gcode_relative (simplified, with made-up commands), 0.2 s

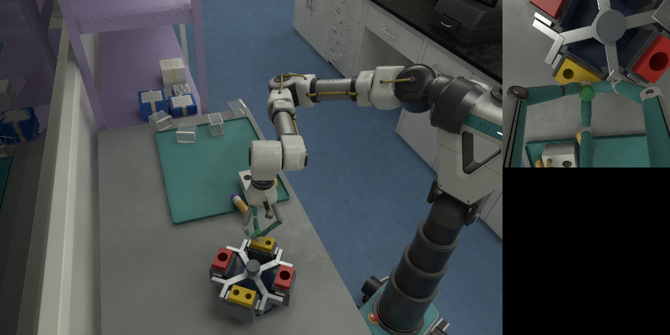R 460 -344 163, 2 -3 -100, 53 -85 3, 16, tips 0 -13 199, 13 8 199, -13 8 199. Base. Camera 955 177 1054, -50 -56 -66, -75 66 1

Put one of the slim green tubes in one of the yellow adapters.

G91 G1 X0.0 Y0.0 Z0.0 A0.0 B0.0 C0.0 S16.3
M100 (thumb) 0.0 -5.1 1.1
M100 (index) 8.1 3.1 2.1
M100 (middle) -8.2 4.1 2.1
